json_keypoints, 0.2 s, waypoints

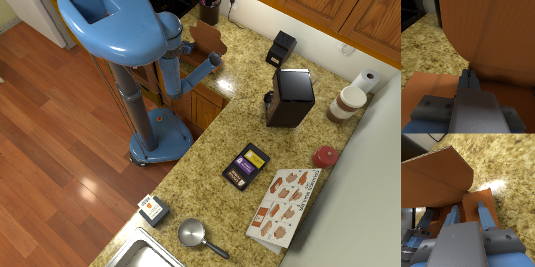R 504 -93 91, 52 49 -70, 23 -87 -44, 45. L 471 131 54, 86 22 -46, 25 -97 0, 6. Base. Camera -372 -1003 1458, 29 34 -90, 79 -61 2
{"right": {"points": [441.7, -152.6, 175.3, 496.1, -65.1, 105.7, 511.0, -121.6, 76.8]}, "left": {"points": [368.3, 105.3, 109.7, 474.5, 118.8, 54.0, 468.1, 144.1, 54.0]}, "base": [0.0, 0.0, 0.000]}

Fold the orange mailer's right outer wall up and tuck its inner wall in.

{"right": {"points": [450.2, -165.7, 171.2, 501.8, -70.1, 110.6, 515.3, -122.5, 74.4]}, "left": {"points": [372.6, 106.6, 96.0, 478.0, 123.3, 40.2, 473.1, 142.6, 40.2]}, "base": [0.0, -0.1, 0.000]}
